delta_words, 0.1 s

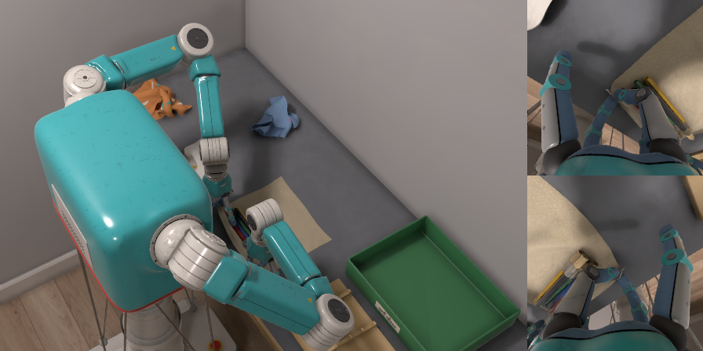R 22 1448 940, -1 100 2, -84 0 -55, 0, tips 0 -1 120, 77 0 121, 0 11 119, -76 0 122. L -100 1449 1139, 1 100 -1, 83 0 56, 0, tips 0 7 120, 75 0 122, 0 -4 119, -81 0 120. Base. Camera 1484, 1 76 65, 100 -2 0

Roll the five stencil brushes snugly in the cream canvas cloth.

R right 7 up 6 away 4t500514489i499500500m500479486r501500500 L right 7 up 7 away 5t500484489i500500500m500521484r496500497 B500500500
